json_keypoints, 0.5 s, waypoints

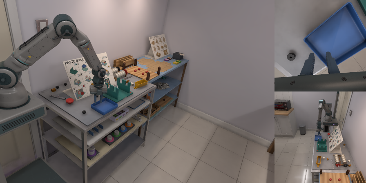R 495 -207 85, 0 0 -100, 83 -56 0, 27. Base. Camera -297 -1006 804, 74 46 -48, 58 -81 12
{"arm": {"points": [495.2, -206.9, 205.3, 475.8, -193.5, 85.3, 514.6, -219.9, 85.3]}, "base": [0.0, 0.0, 0.000]}

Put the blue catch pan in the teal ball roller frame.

{"arm": {"points": [477.1, -219.3, 197.3, 453.8, -217.8, 77.3, 500.7, -219.2, 77.3]}}
